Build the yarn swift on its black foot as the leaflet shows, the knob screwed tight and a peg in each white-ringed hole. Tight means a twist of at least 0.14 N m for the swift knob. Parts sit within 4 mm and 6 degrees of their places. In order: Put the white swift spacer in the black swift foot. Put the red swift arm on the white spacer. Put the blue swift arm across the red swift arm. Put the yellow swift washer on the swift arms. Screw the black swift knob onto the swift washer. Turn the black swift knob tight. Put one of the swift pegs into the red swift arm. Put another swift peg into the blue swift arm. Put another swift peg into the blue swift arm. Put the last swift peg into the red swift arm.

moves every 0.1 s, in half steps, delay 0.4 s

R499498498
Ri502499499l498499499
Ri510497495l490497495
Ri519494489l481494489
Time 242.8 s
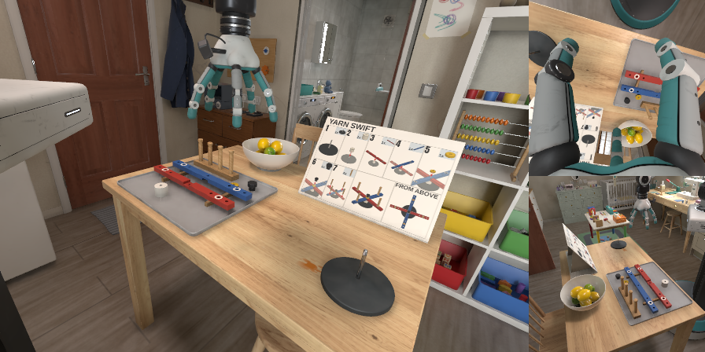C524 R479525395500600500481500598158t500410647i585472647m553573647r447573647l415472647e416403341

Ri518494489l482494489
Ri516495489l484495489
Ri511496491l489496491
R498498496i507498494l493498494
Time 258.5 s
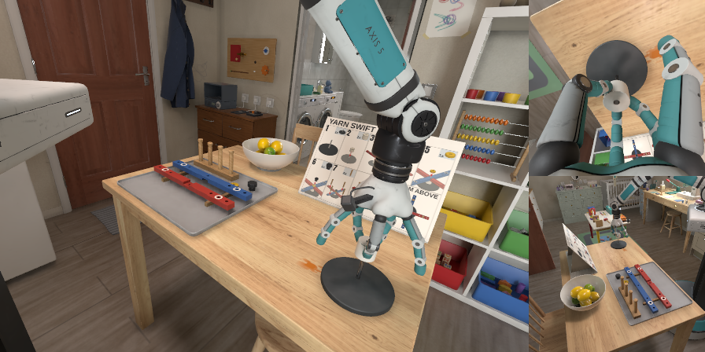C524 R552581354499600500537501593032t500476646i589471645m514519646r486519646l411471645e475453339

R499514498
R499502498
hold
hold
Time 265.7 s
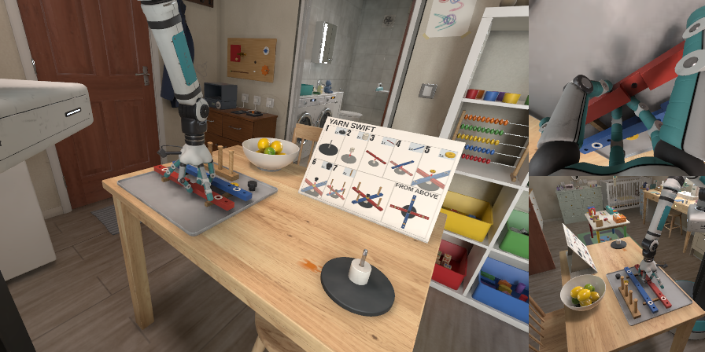C524 R445597442500600500562500578030t500475647i613464629m513518647r487518647l387463629e426445396

Ri494502505r508482489l506502505
Ri494502504m492480488l506502505
Ri494502504m492479488r507482490
Ri494502504r507481490
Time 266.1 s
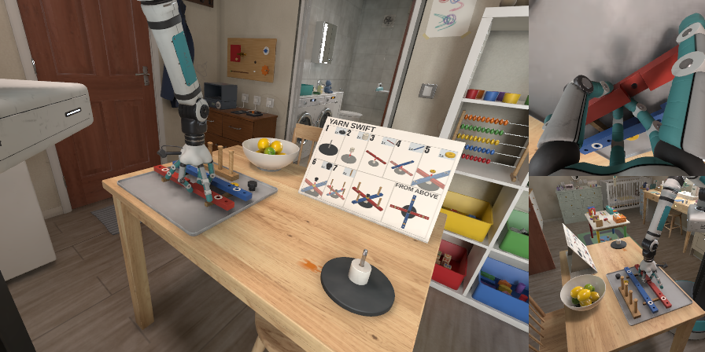C524 R445597442500600500562500578025t500477646i606466635m509517646r490517645l394466636e426445396

Ri493502504m493479488r506481490
R501496497i493502504
Ri493502504r506481489
hold
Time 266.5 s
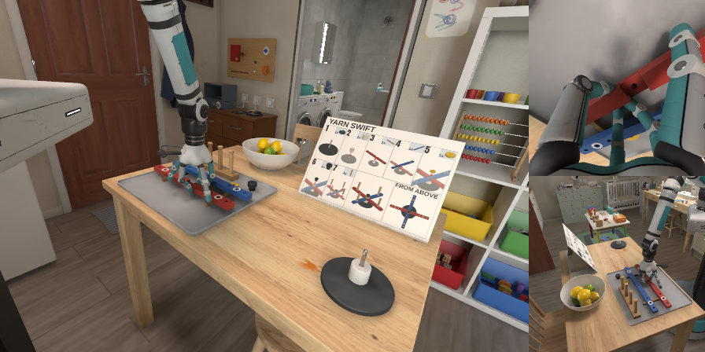C524 R445597442500600500562500578025t500477646i599468640m509517646r490517645l400467640e426445396

Ri496501502m494478488r505480489
hold
R497494499
R497482499
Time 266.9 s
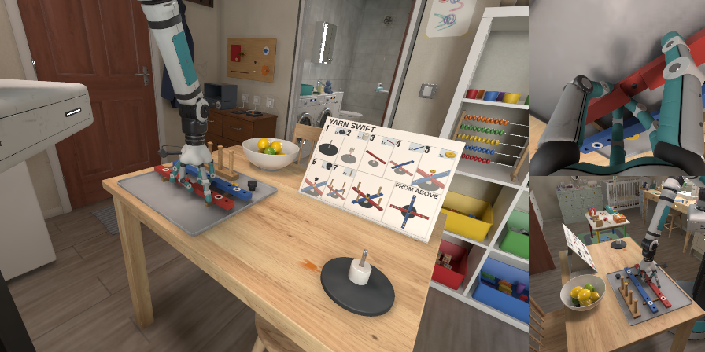C524 R446597442500600500562500578025t500477646i591470644m510517646r490517645l400468640e426445395

R499464498m495478487r504480489
R498434496
R498408496m496477488r503480490
R499394498
R501392497
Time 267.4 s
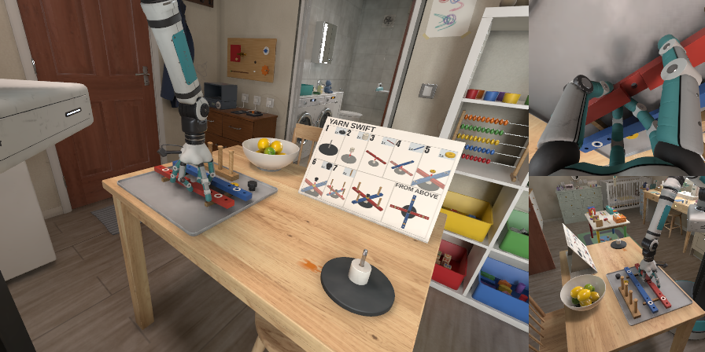C524 R446594442500600500562500578025t500477646i589471645m510517646r490517645l400468640e425443394

R512396487
R526408476
R550440457t500526484m497478488r502481491
R572474439
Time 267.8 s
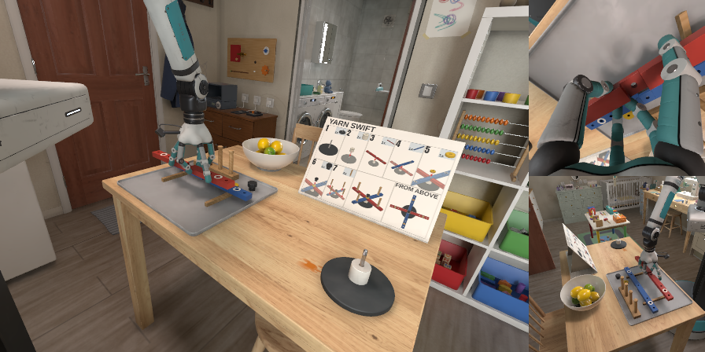C524 R446575442500600500562500578025t500477646i589471645m510516646r490516645l400468640e421428384

R582492432
R582496432m498478488r501481491
R581498430
R581498430
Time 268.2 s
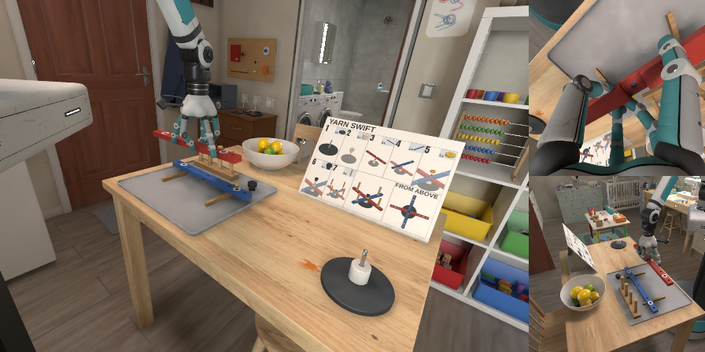C524 R454558435500600500562500578025t500477646i589471645m510516646r490516645l400468640e423420373

R581498430m499478488r500481491
R579498431
R579498431
R579498431
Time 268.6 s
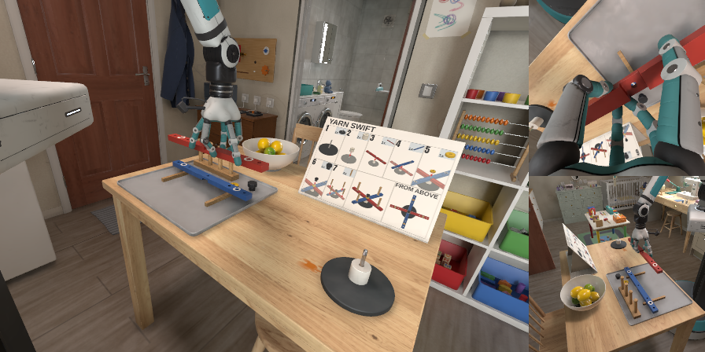C524 R473558420499600500562500578025t500476646i589471645m510516646r489516645l400468640e431419366

R581498430499502498500m500478489r499481491
R582498432
R579498431500502500500
R579498431t500527483r498481492
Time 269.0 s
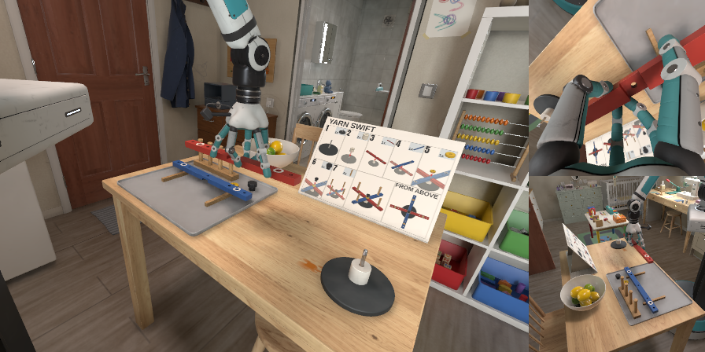C524 R491558405499600500562500578025t500476646i589471645m510516646r489516645l400468640e440420360

R581496430
R579498431499502498500
R579498431m501477489r497481492
R579498431
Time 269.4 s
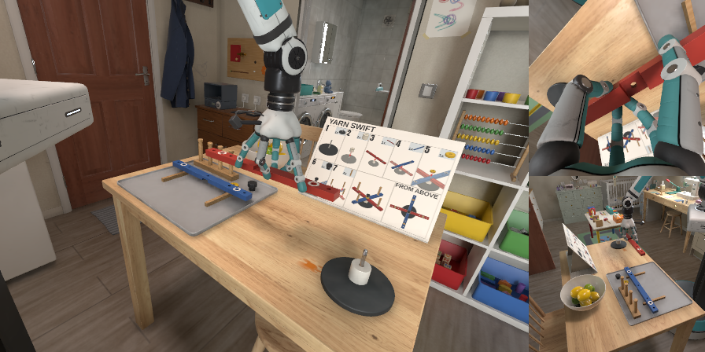C524 R509559390499600500563500577025t500476646i589471645m511516646r489516645l400468640e449424353

R581496430500502500500
R581496430
R579498431
R579500431499502498500m502477490r496481493
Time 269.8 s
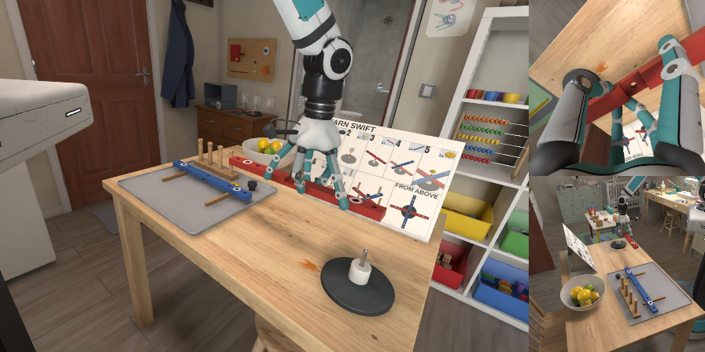C524 R528559375500600500564500577025t500476646i589471645m511516646r489516645l400468640e458429347

R577506434
R569512441
R545520460
R521524480
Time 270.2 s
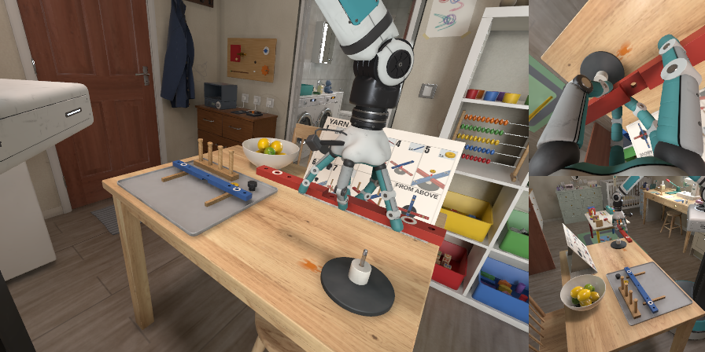C524 R546559360499600500565501576025t500476646i589471645m511516646r489516645l400468640e467438340

R505514493m503477489r495481492
R499502498
hold
hold
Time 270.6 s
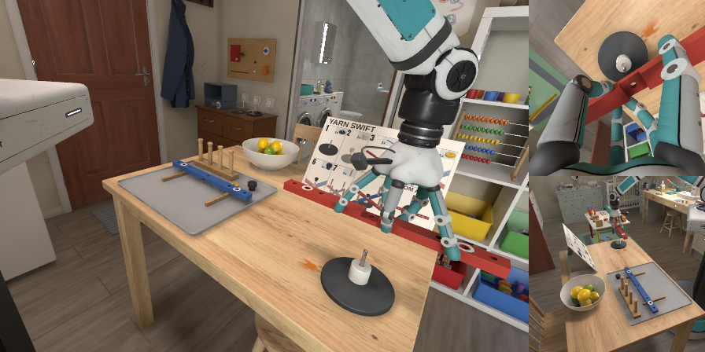C524 R559563350499600500565501576025t500476646i589471645m511516646r489516645l400468640e473447336

hold
R499514498503502501500m504477490r494481493
R498532496504502503500
R498546496504500503500
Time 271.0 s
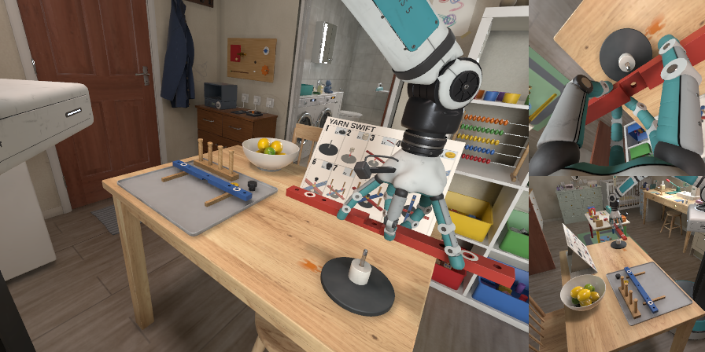C524 R559564349500600500565500576025t500476646i589471645m511516646r489516645l400468640e473448336

R499548498504498503500
R497538499
R497522499t500528482m505477489r493481492
R496510497
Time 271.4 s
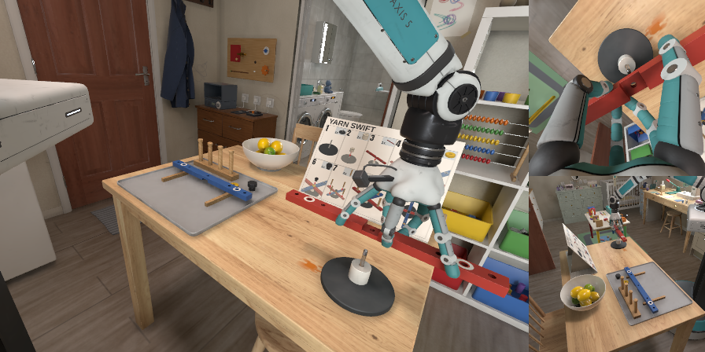C524 R559571349498600501566500575026t500476646i589471645m511516646r489516645l400468640e475452336

hold
hold
hold
R499500498
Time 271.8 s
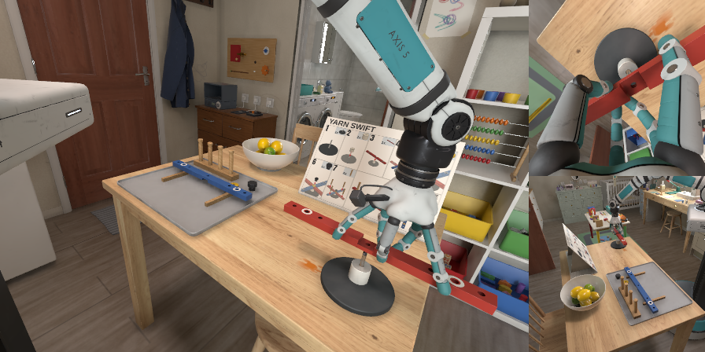C524 R559577349498600502565500576026t500476646i589471645m511516646r488516645l400468640e477457336

R499504498
R497506499
R497506499
hold
hold
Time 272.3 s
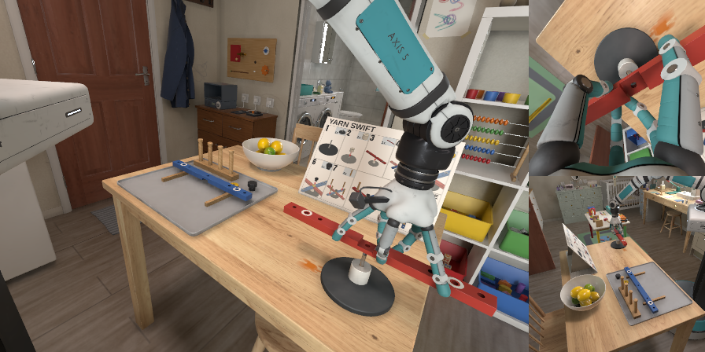C524 R559578349498600502565500576026t500476646i589471645m511516646r488516645l400468640e477457336

hold
R498510496
R498522496
R497530499
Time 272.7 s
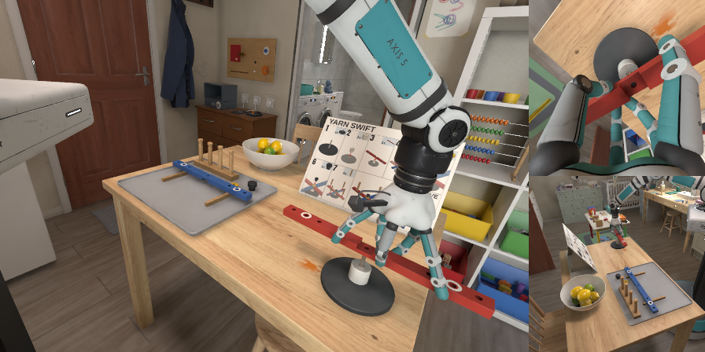C524 R559579349498600502565500576026t500476646i589471645m511516646r488516645l400468640e478458336

R497530499m505477490r493481493
R496524497
R499514498
hold
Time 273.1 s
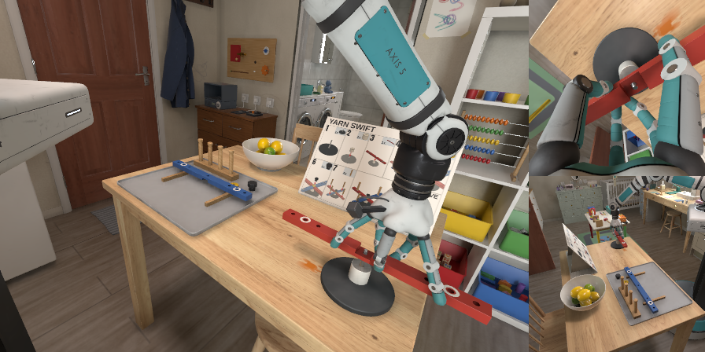C524 R559584349498600502565500576026t500476646i589471645m511516646r488516645l400468640e479461336

hold
hold
hold
R499498498t500515492m502488496r499491497
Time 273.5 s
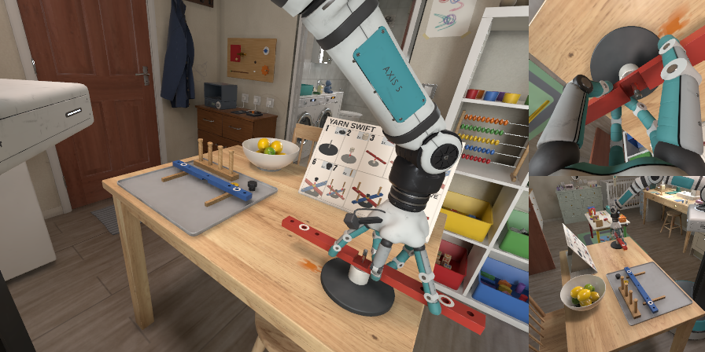C524 R559588349498600502565500576026t500476646i589471645m511516646r487516645l400468640e480464336

Rt500501500m500499500r500499500
Rt500499500m501500500r499500500
Rm501500500r499500500
Rt500500499m501500499r498500499
Rt500500499m502501499r498501499
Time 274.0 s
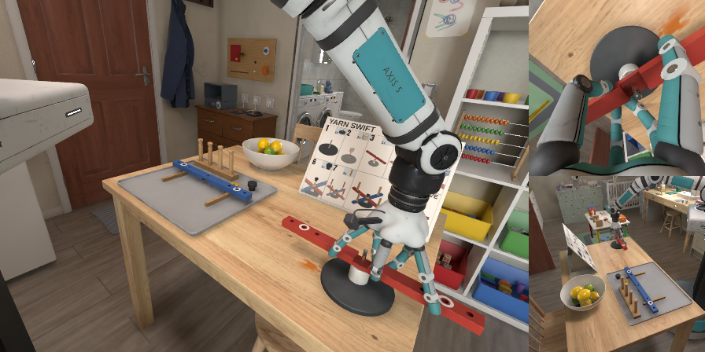C524 R559588349498600502565500576027t500475646i589471645m511516646r488516646l400468640e480464336

Rt500496500i502500499m504504500r496504500l499500499
Rt500493500i512496493m508508500r494508501l493498495
Ri513496492m506507500r496506501l492498494
Rt500498500i513496492m503504500l492497493
R497484499t500502500i511496492l494498494
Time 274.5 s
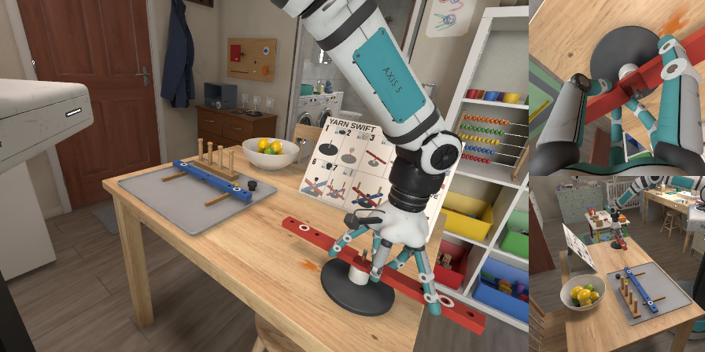C524 R559588349498600502565500576032t500473646i589471645m512518646r486518645l400468640e480464336

R497458499i509497493l494498495
R490434507i508498494
R475422522l497499498
R457432544
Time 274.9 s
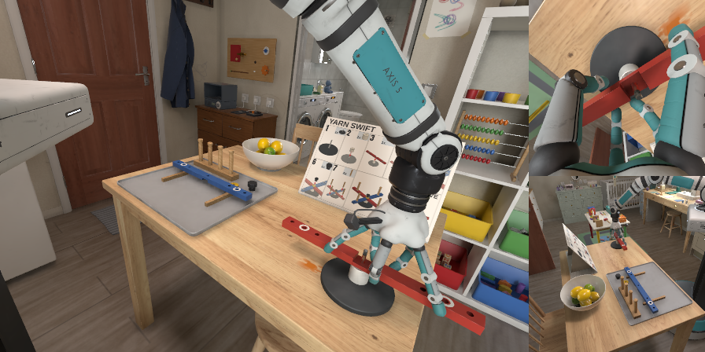C524 R559588349498600502565500576047t500467646i601467638m518525646r482524646l394466635e480464336

R440460564
R431484573
R428490575
R429490576500500500500
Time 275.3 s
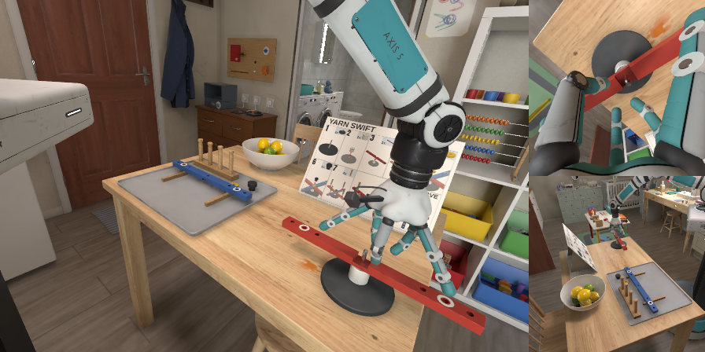C524 R556574353498600502565499576045t500469646i612464630m518525646r481524646l387463629e474450338

R429492576
R428492575500498500500
R428490575
R428490575
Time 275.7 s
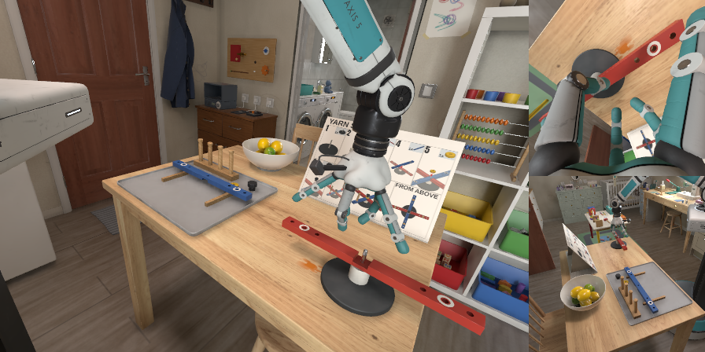C524 R541570369498600502565500576045t500469646i613464630m518525646r481524646l389464630e466440347

R428492575
R429490576
R428492575500498500500
R428492575
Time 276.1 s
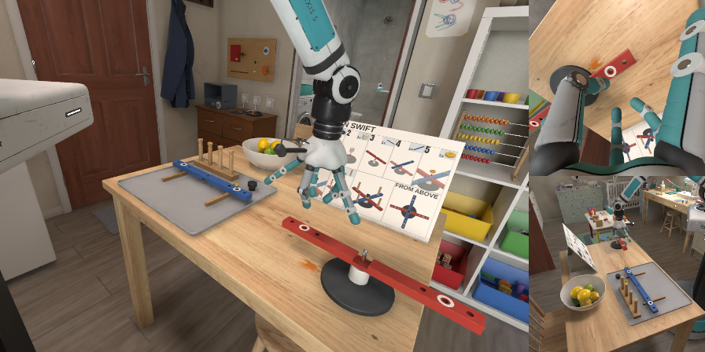C524 R525568387499600501565500576045t500469646i613464630m518525646r481524646l389464631e458434355

R428490575
R428490575
R431490575
R431492575500500500500
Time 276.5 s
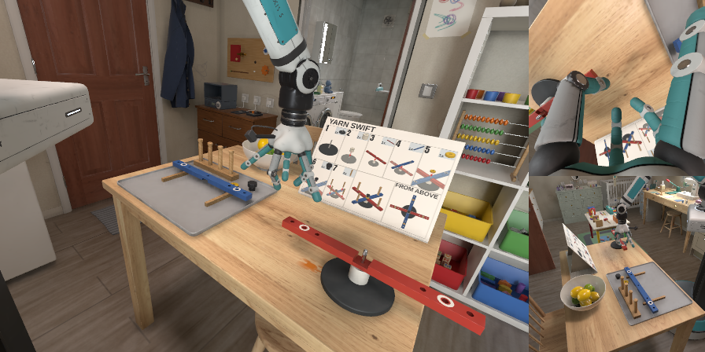C524 R511567402499600501564500577045t500469646i613464630m518525646r481524646l389464631e452431361

R428492575
R428490575500498500500
R428490575
R428492575
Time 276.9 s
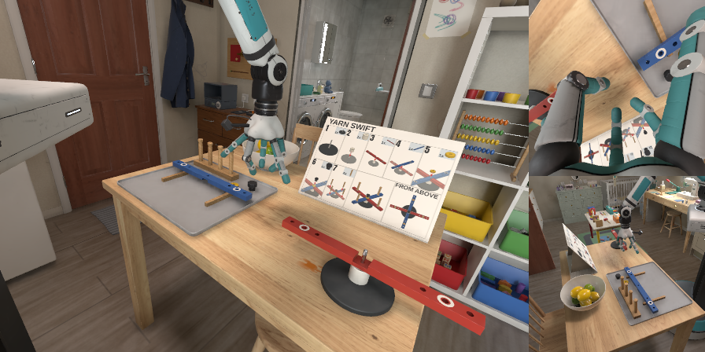C524 R494565421499600501564500577045t500469646i613464630m518525646r481524646l389464631e442429371

R429492576
R430494574502498499500
R432502570
R447514554500500500500
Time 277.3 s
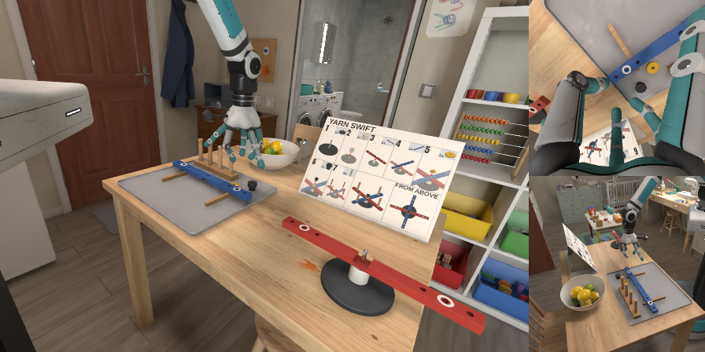C524 R478564438500600500564500577045t500469646i613464630m518525646r481524646l389464631e434430379

R471522531
R488520511
hold
hold
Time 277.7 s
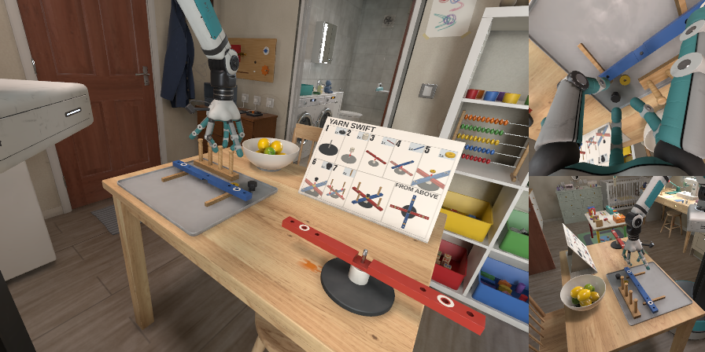C524 R464564453500600500563500578045t500469646i613464630m518525646r481524646l389464631e428433385

hold
R496522496
R495550494500498500500
R496570496
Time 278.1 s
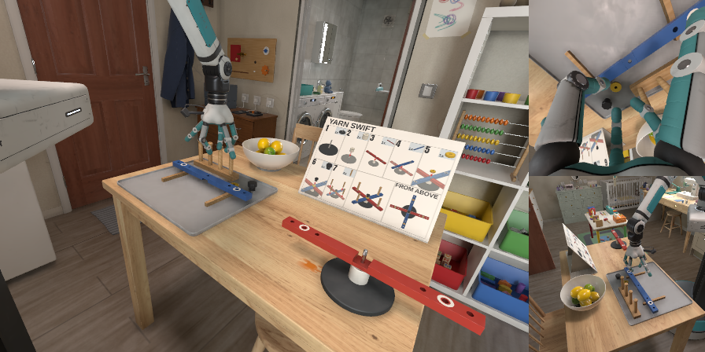C524 R460568457500600500563500578045t500469646i613464630m518525646r481524646l389464631e427436389

R499578498
R498580496
R499576498
R499558498
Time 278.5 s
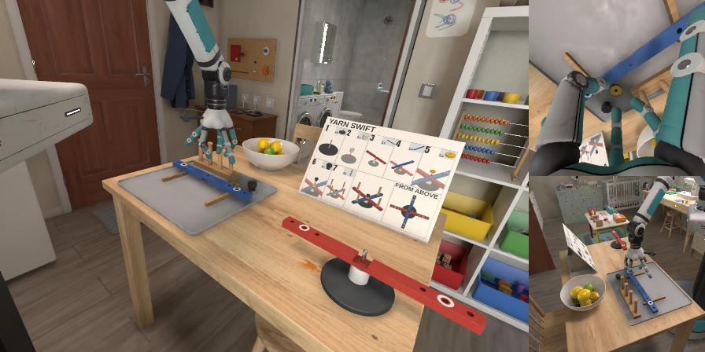C524 R460575457500600500563500578045t500469646i613464630m518525646r481524646l389464631e428442392

R499538498502500499500
R498518496
hold
hold
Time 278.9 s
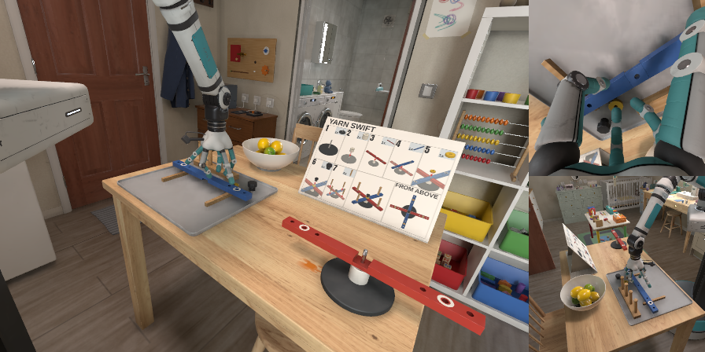C524 R460593457500600499563501578045t500469646i613464630m518525646r481524646l389464631e431453397

hold
Rt500501500r501500500
Rt500504500m498497500r503497500
hold
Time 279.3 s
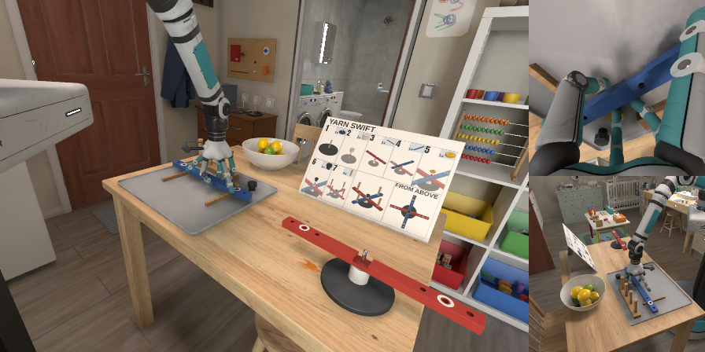C524 R460597457500600500563500578045t500470646i613464630m518525646r481524646l389464631e431455398

Rt500504500r503497500
Rt500504500m498497500r503497500
Rt500504500r502497500
Rt500504500m498497500r502496500
Rt500499500m498497500r502496500
Rm498497500r499500500
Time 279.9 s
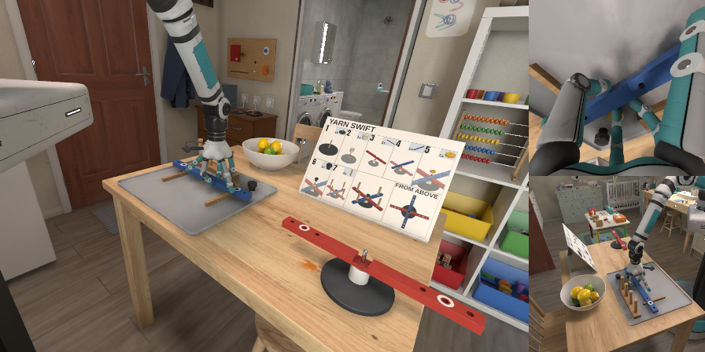C524 R460597457500600500563500578038t500474646i613464630m516523646r484522646l389464631e431455398

Rt500505498m498498499r502496498
Rt500517492i498500502m494492495r507490494l501500501
Rt500525486i495501505m490485490r512483489l504501504
Rt500525484i493502506m489482488r513480487l507502506
Rt500524485i493502505l507502506
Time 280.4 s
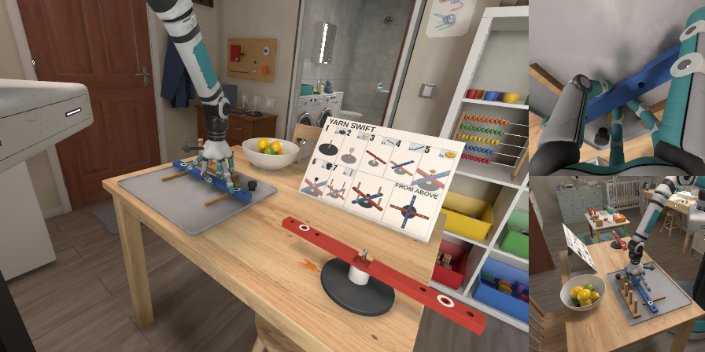C524 R460596457500600500562500578032t500475646i613464630m514519646r486519647l389464631e431455398

Ri494502505m491482489r510480488l506502505
Ri494502505l505502504
Ri494502504
R499494498i496501502m492482489r508479487l503501502
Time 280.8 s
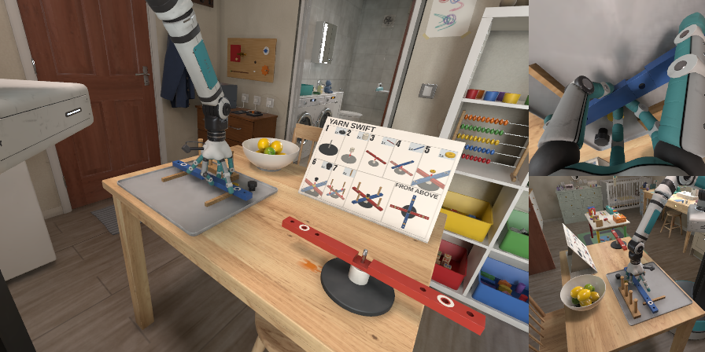C524 R460597457500600500563500578027t500479645i606466635m511519645r489519646l394465636e431455398

R499482498
R499464498i495502503m492481489
R499432498i493502504m493481489r508479488l501500501
R498406496r507479488l502501501
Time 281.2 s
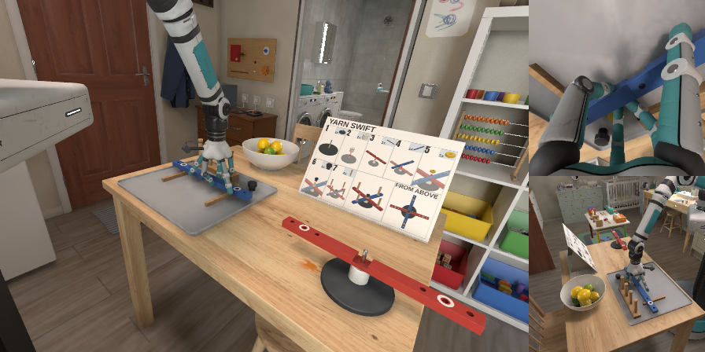C524 R460596457500600500563500578027t500479645i599468640m511519645r490519646l400467640e431455398

R497394499
R500392496i497501501
R511396486m494481489r506479488l503501501
R525408474i498501501l504501502
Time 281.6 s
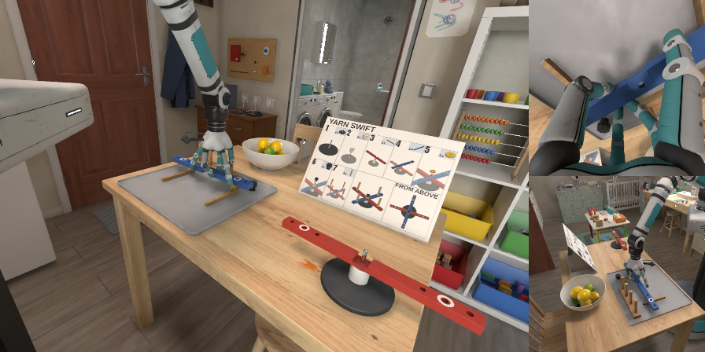C524 R460583457500600500563500578027t500479645i593470643m511518645r490518645l401468641e429445394

R547442451
R565474434r505478488l505501502
R575492426
R577498425
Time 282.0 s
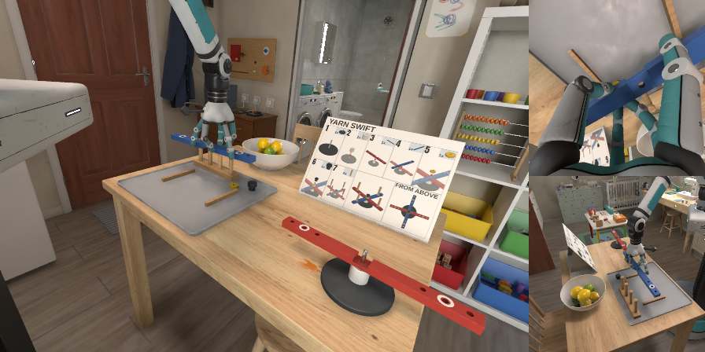C524 R463561454501600501563499578027t500479646i590471645m511518645r489518645l405469643e427431385

R577498425500498500500m495480489l501501501
R574498425500492500500
R574498425499484498500
R576498424499478498500m496481490r505478489l501500500
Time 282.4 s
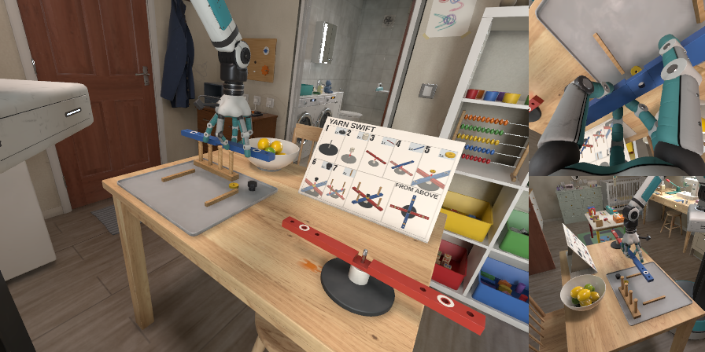C524 R479558439500600500562500578027t500478646i589471645m511518645r489518645l410471645e434428377

R573498427500472500500
R569498432500468500500
R562498437499466498500
R556496442499464498500m497481490r504478488
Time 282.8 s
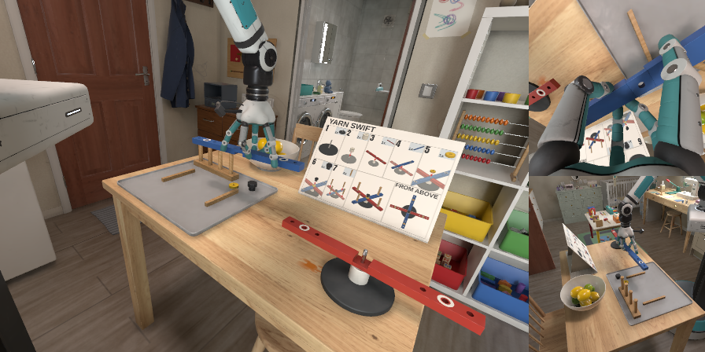C524 R496559422500600500553500585027t500478646i589471645m511518645r489518645l411471645e442427369

R552498447500464500500
R550498448500464500500
R550498448500464500500
R550498448499464498500r503478489
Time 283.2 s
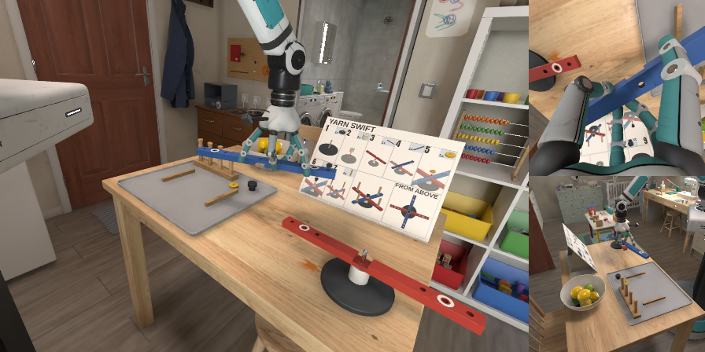C524 R510559409500600500529500596027t500478646i589471645m512518645r489518645l411471645e448429363

R553496449499464498500
R551498450500464500500
R550498448500464500500m498481491r502478489
R552498447500464500500
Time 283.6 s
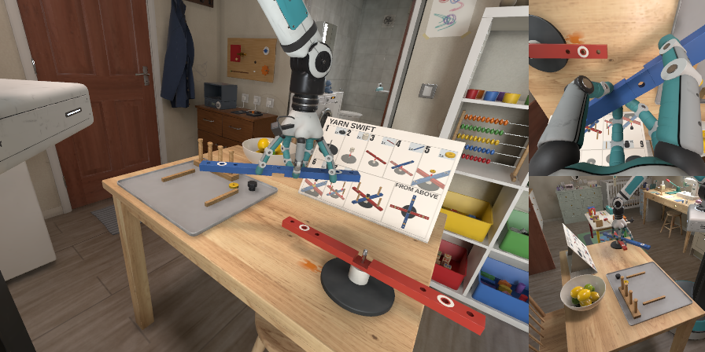C524 R521559399500600500505500600027t500478646i589471645m512518645r489518645l411471645e453430359

R550498448500464500500
R550498448499464498500
R550496448499464498500
R550498448500464500500
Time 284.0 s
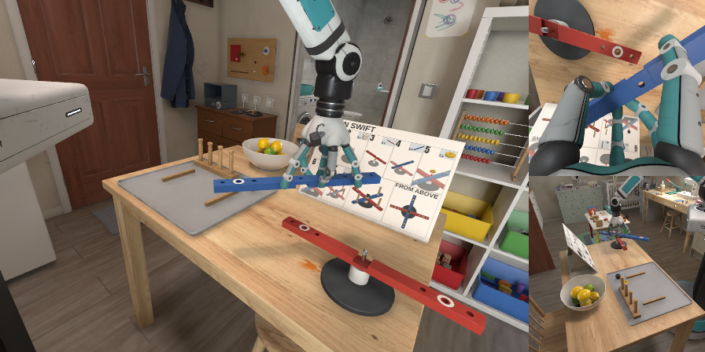C524 R532559388500600500477500597027t500478646i589471645m512518645r489517645l411471645e458433354

R552498447500464500500
R550500448500464500500t500525484m500481491r501478489
R549506451499466498500
R545514455499470498500
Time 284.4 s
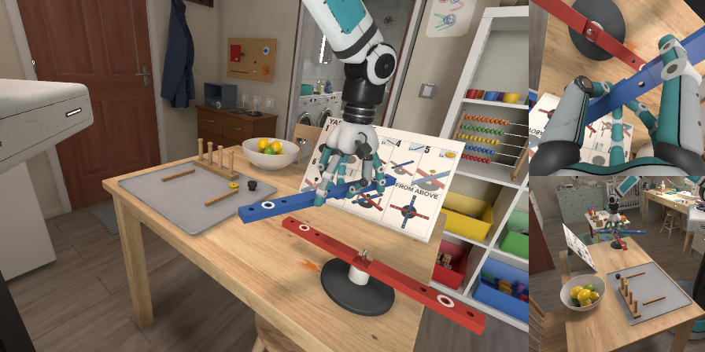C524 R546559376500600500448500586027t500478646i589471645m512517645r489517645l411471645e465439348

R530520467500478500500
R515524481500488500500
R505514493
R501502497t500526484r500478490
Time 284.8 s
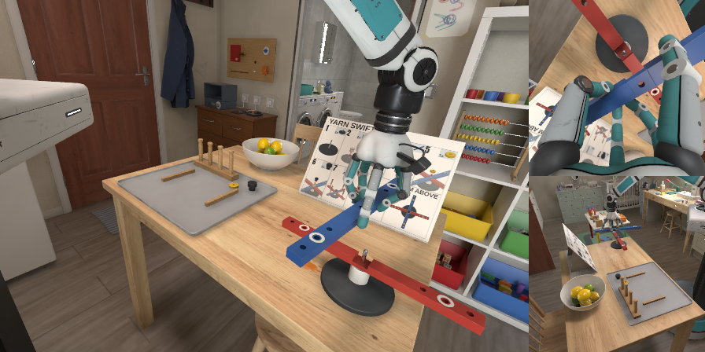C524 R557561365500600500428500569027t500478646i589471645m512517645r489517645l411471645e471447343

hold
hold
hold
R496514497497500499500m501481492r499478490
